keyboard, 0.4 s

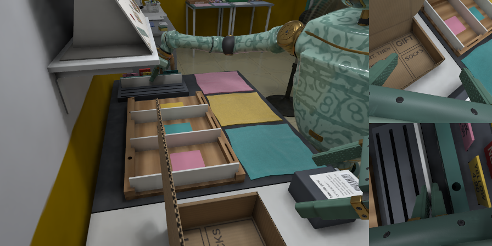R -165 464 1061, -49 87 -9, -18 0 98, 5. L 200 279 242, -58 71 41, 57 -1 82, 110. Base. Camera 522, -1 57 82, 100 1 0

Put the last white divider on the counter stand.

R> r19 x5
